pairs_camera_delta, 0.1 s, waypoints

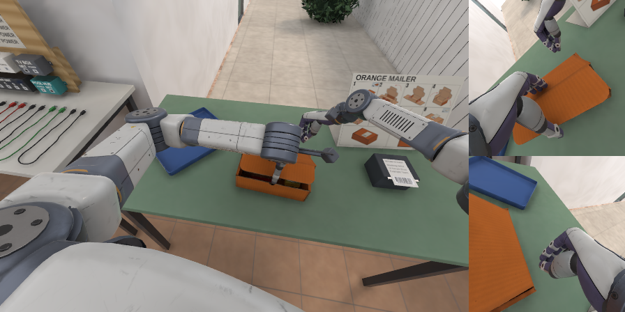R 253 -67 702, -19 71 68, -51 -66 55, 0, tips 15 39 124, 21 52 125, 4 54 125, -12 53 121, -28 54 109. L 129 28 574, 0 65 76, -25 74 -63, 89, tips 15 6 125, 21 -99 125, 4 -99 125, -13 -99 122, -28 -99 105. Base. Head 24 51. Camera 1410, 0 -64 -77

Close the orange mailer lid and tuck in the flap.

R: position x=-31 y=+0 z=+35 rotation rx=+0.9 ry=-1.2 rz=-2.7 thumb thumb_x=+0 thumb_y=+10 thumb_z=-4 index index_x=+0 index_y=-6 index_z=-2 middle middle_x=+1 middle_y=-3 middle_z=-1 ring ring_x=+0 ring_y=-1 ring_z=+0 little little_x=+0 little_y=-1 little_z=+0 | L: position x=+0 y=+1 z=+0 rotation rx=-0.9 ry=-0.1 rz=+0.1 grip=-1 thumb thumb_x=+0 thumb_y=-1 thumb_z=+0 index index_x=+0 index_y=+1 index_z=+0 middle middle_x=+0 middle_y=+0 middle_z=+0 ring ring_x=+0 ring_y=+1 ring_z=+0 little little_x=+0 little_y=+0 little_z=+0 | base forward=+0 left=+0 turn_left=+0.0 | head pan=-0.7 tilt=+0.1
